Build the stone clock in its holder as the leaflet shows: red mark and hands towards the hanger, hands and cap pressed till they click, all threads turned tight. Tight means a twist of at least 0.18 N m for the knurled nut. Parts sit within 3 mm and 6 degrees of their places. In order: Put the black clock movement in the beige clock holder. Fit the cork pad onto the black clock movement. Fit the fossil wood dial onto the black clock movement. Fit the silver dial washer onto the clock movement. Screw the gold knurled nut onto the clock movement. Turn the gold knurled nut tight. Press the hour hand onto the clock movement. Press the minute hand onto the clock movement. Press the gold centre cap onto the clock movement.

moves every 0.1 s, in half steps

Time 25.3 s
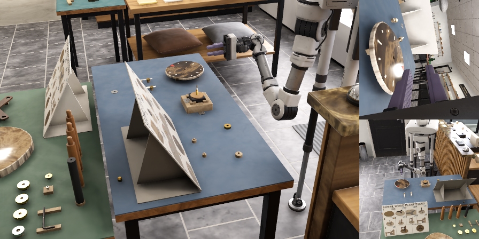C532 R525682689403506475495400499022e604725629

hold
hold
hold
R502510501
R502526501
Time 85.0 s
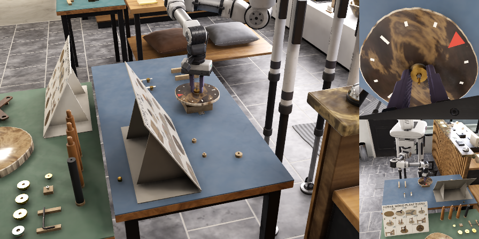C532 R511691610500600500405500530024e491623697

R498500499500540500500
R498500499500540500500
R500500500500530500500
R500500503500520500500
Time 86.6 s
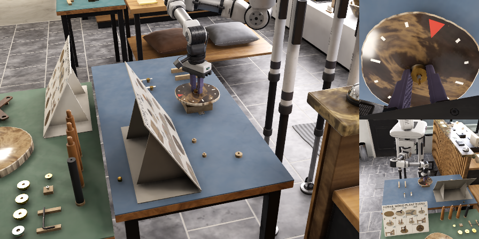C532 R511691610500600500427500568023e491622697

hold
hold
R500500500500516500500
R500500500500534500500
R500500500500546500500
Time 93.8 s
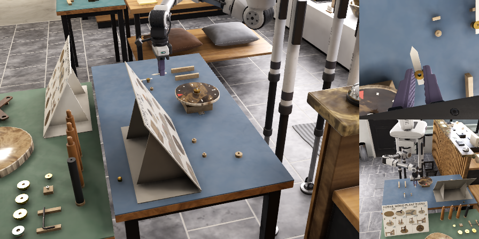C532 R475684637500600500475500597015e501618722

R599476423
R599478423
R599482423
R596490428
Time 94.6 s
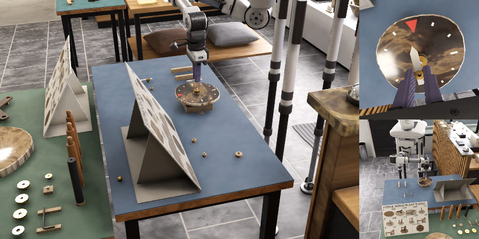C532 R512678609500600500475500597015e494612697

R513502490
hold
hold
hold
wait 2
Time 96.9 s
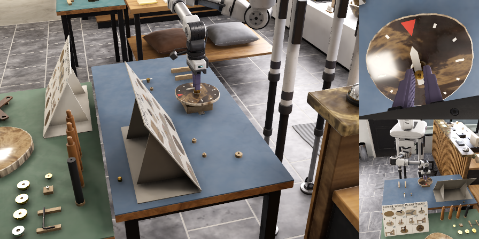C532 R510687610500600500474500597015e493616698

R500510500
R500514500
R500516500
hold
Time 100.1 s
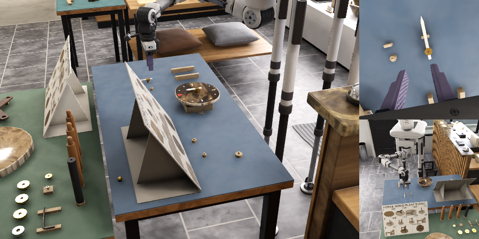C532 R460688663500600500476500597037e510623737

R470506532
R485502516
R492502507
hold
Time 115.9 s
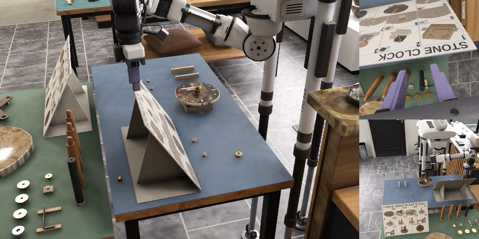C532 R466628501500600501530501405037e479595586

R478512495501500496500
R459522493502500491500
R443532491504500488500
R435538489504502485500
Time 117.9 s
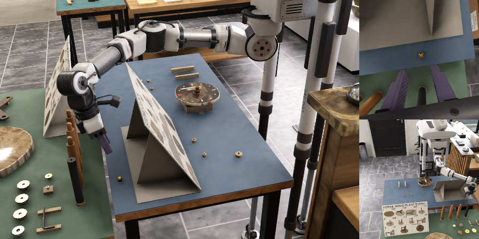C532 R443676496526596508530500405037e474618569

R500502500
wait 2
Re501484496
Re505462494
Re510442487
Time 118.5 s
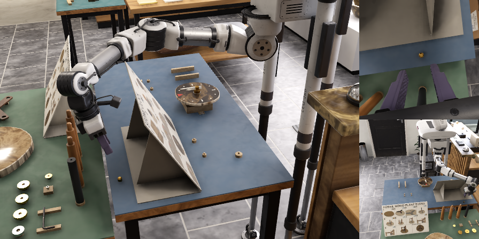C532 R443676496526596508530500405037e474615569

Re512440484
R500500500e516438480
Re517440475
Re521442471
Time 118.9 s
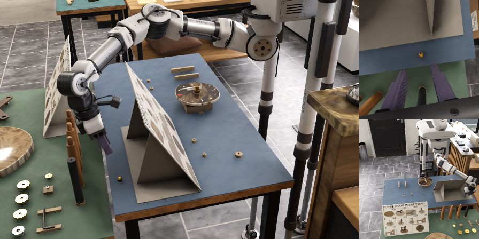C532 R443676496526596508530500405037e477603565

R500500500501502498500e522452469
Re523456467
R500500500500500500500e525458466
Re526458464
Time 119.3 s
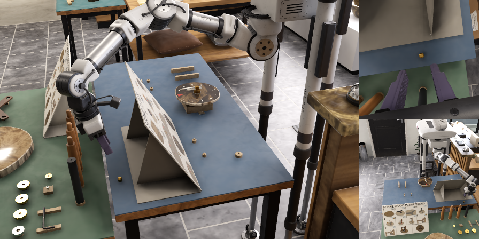C532 R443676496527596508529500404037e482593559

Re527464463
R499498502e521474471
hold
hold
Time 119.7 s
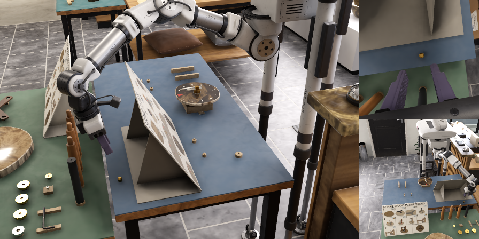C532 R443676496526596508530500405037e486588553

hold
R503512500
R506524499e491514505
R507544501e482528514
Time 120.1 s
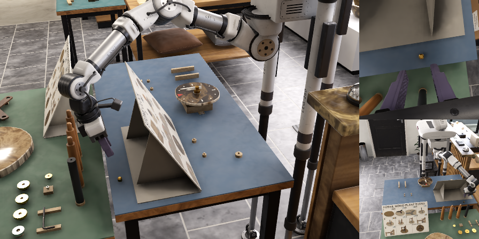C532 R443678496527596508530500405037e485589553

R507556501e477538520
R510560500e477542520
R513556500e479540519
R514552501e482536519
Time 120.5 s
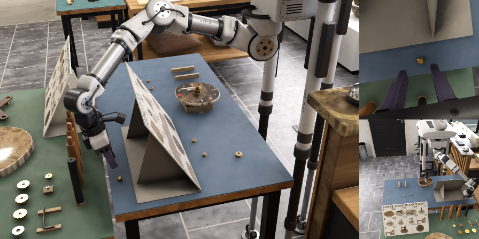C532 R445689497527596508530500405037e481597557

R515550504e482536519
R515548504e485536519
R512542502e486536517
R509528502e490526513
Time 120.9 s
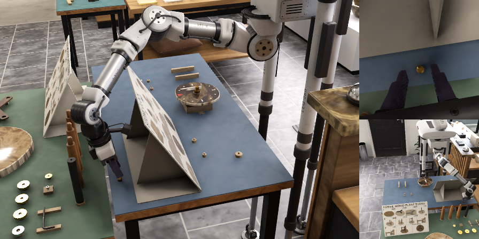C532 R448700497527596508530500405037e477605561

R504514501e493518512
R502506501e497510508
Re499504502
hold
hold
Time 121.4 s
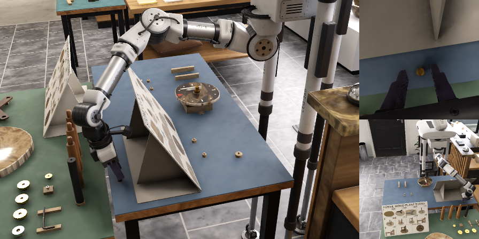C532 R448701497527596508530500405037e477607562

hold
Re508480483
Re515466471
Re517464465
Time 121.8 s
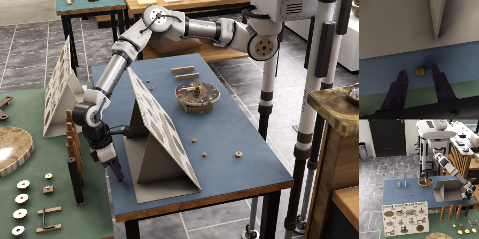C532 R448701497526596508530500405037e478604559

Re514474473
R500500500500502500500
hold
hold
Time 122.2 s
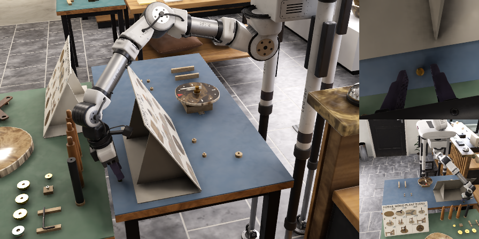C532 R448701497527596508529500404037e480600556

R500504500
R500516500502498501500
R500528500e491528505
R500530500e488534511
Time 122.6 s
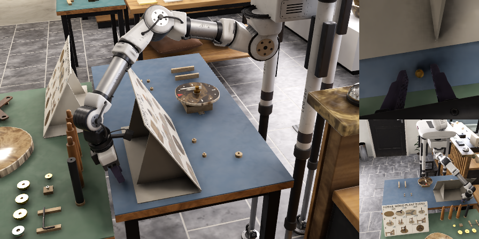C532 R449704497526596509530501405037e479602556

R499522502e490526513
hold
hold
hold
R500502500500500500463
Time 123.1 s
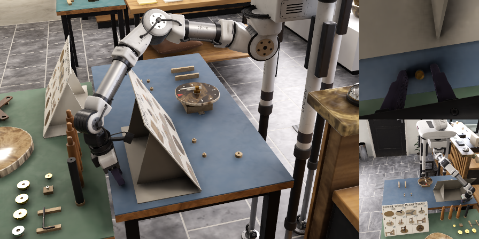C532 R448706497526596509530501405037e478606557

hold
hold
hold
hold
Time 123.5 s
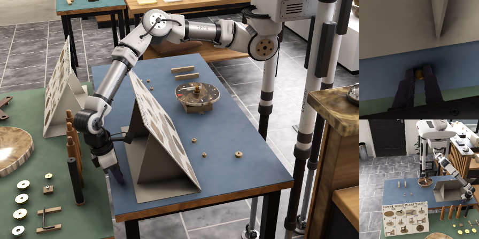C532 R448707497526596509530501404013e478606557

hold
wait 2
R498488499
R494474498e498498512
R490450497e497496520
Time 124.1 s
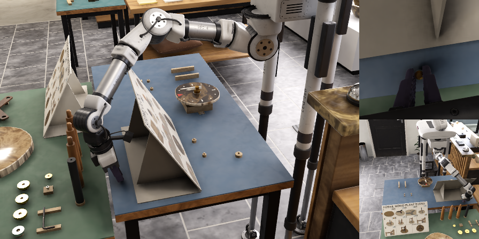C532 R448704497526596509530501405013e478605558

R484434498e495500526
R482416496e494502531
R484410498e495502529
R488400498
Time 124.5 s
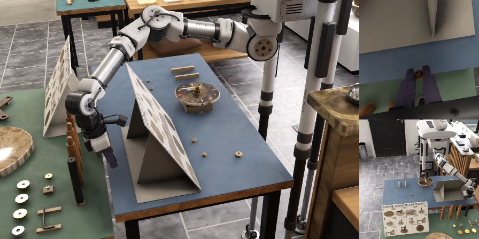C532 R445689497526596508529500404013e477605564

R494394501
R500388500e509466515
R500388503
R501388506
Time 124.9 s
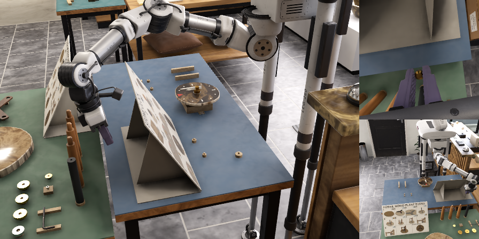C532 R444667497526596508529501404013e478599567

R503388502
R503388502
R505388504
R517392511e515464507
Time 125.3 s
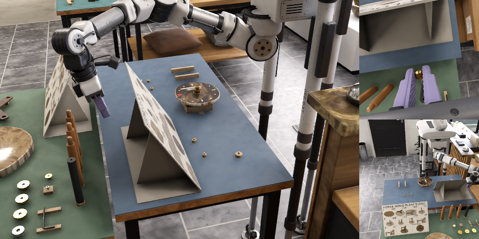C532 R445647497526596508529500404013e482590566

R535402520e514464527
R560428534e508476560
R579452545e502490581
R584476546e499502586
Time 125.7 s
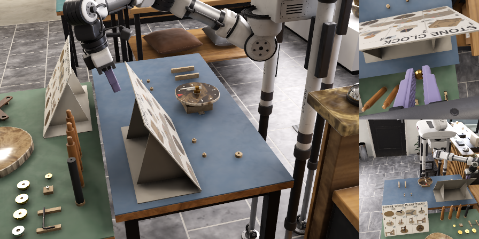C532 R453630502525596508529501404013e484585577

R577490541e497512574
R558498530e497512552
R537500521
R518500509
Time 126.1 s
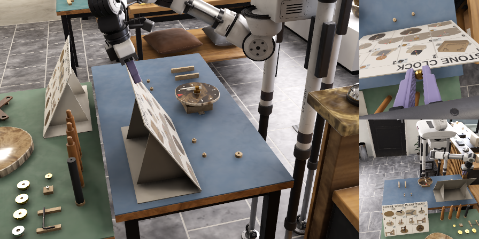C532 R468627510526596508529500404013e484586588

hold
hold
hold
hold
B498498500
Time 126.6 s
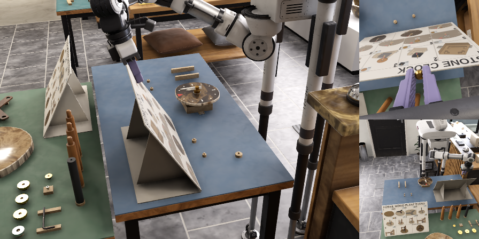C532 R468627510526596508529500404013e484586589

B493493500
B486485500
B478476500
B471469500
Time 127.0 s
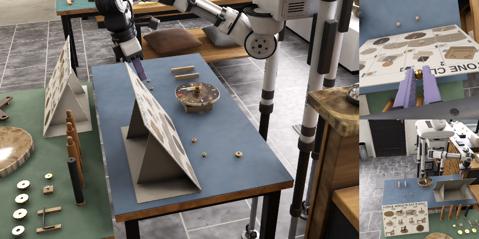C532 R472628516526596509529501404013e487586595

R500498503 B466464500
B463460500
B461458500
B461458499
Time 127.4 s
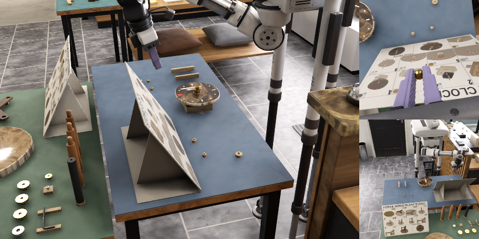C532 R482627535526596509529500404013e497586614

B463461499
B466465500
B471470500
B478477500
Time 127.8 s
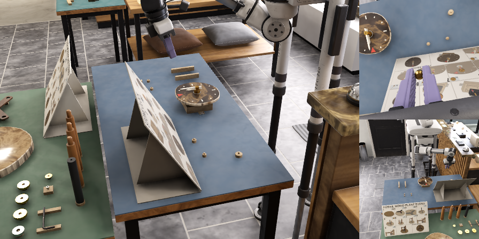C532 R492627553526596508529500404013e507586631

B486484500
B494493500
hold
hold
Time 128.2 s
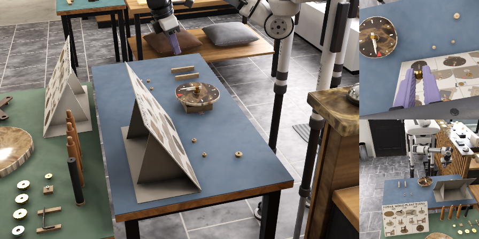C532 R494627558526596508529500404013e510586636

hold
hold
hold
hold
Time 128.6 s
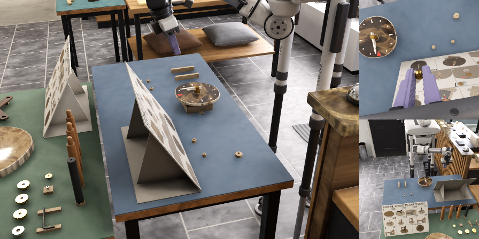C532 R494627558526596508529500404013e510586636

hold
R501508508
R505516519
R509532537500502500500
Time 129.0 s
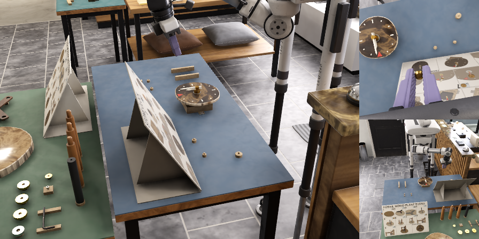C532 R495630560526596508529500404013e510586638

R513546554
R517564572
R521574583500502500500
R523582590498504499500e524528595
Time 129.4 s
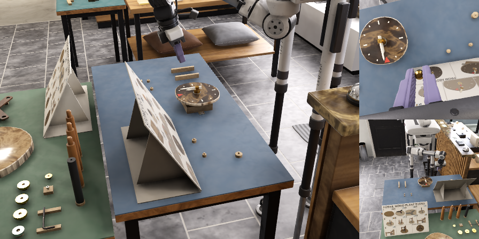C532 R498641572526596508528500404013e511591653

R524582593
R524582593501502498500
R523580590501502498500
R522584589500504500500
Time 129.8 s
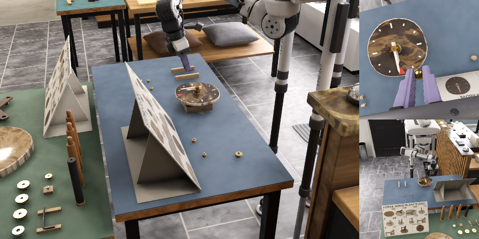C532 R503659593527596507526500403013e518598671

R521584586e543532575
R520578575e538530561
R515568558
R509552537
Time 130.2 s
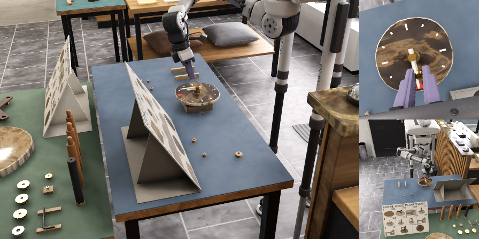C532 R506675607527596507525500403013e525605684

R505534522
R503518512
R502508507
R500502503
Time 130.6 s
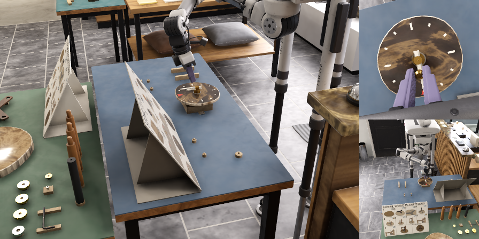C532 R507678609526596507525500403013e527607687

hold
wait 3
R509504502
R516506505
R519508505
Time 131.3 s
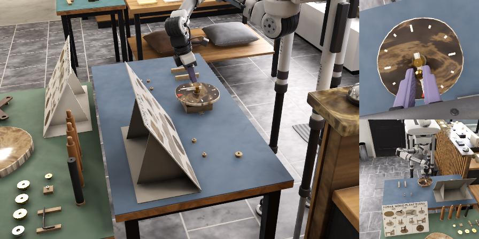C532 R509679609526596507525500403013e528607688

R516506505
R515506504
R510506503
R506508502
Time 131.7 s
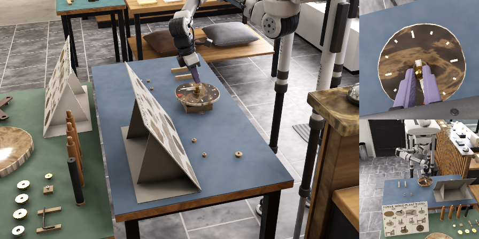C532 R511680610526596507525500403013e529608689

R502510501
R500512500
R500512500
R500512500
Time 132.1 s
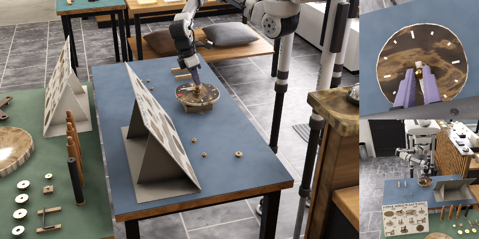C532 R512682610527596507525500403013e529609689

R500510500
hold
hold
hold
R500504500
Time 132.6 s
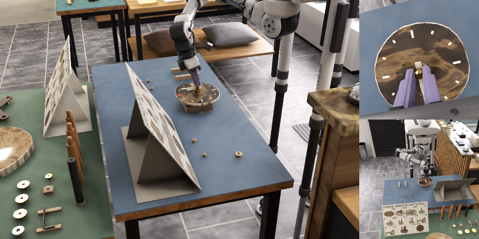C532 R512684610526596507525500403013e528609689

R500508500
R500510500
R500508500
hold
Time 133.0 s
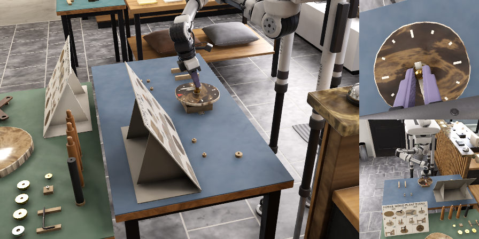C532 R512684610526596507525500403013e528610689

R500508500
hold
hold
R500504500
R500500500500500500532
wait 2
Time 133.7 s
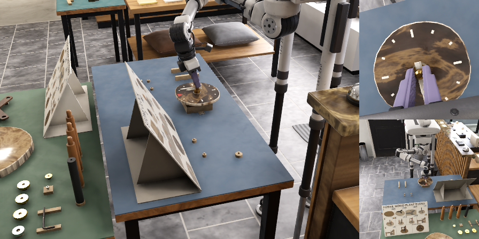C532 R511685610526596507525500403013e528610689

hold
hold
hold
hold
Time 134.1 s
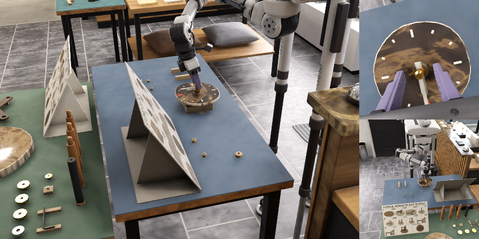C532 R512685610526596507525500403045e528610689

hold
R500498500
R500488500
R500472500
R500446500
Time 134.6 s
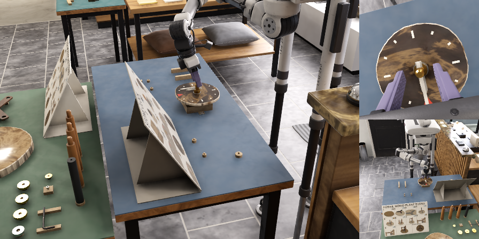C532 R512682610526596507525500403045e529609689

R500422500
R500404500
R500402500e518450496
R500422500e515458497
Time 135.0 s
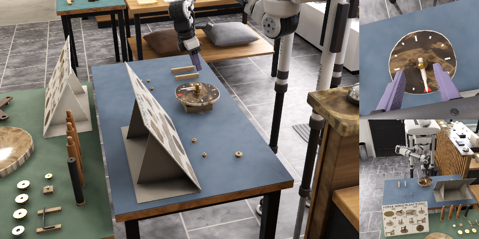C532 R512662610526596507525500403045e532600689

R500448500
R500474500
R499486502
hold
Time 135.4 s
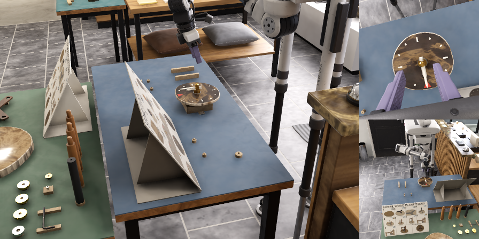C532 R512657610526596507525500403045e533597689

hold
hold
hold
hold
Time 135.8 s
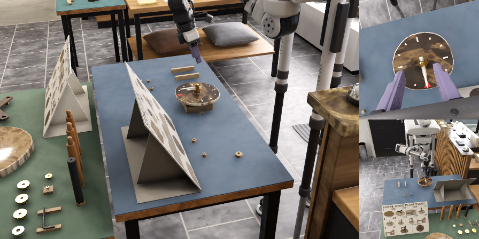C532 R512657611526596507525500403045e533597689

hold
hold
hold
hold
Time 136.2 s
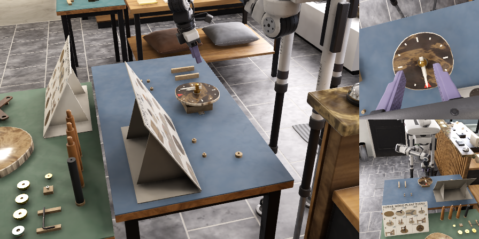C532 R512657611526596507525500403045e533597689

done
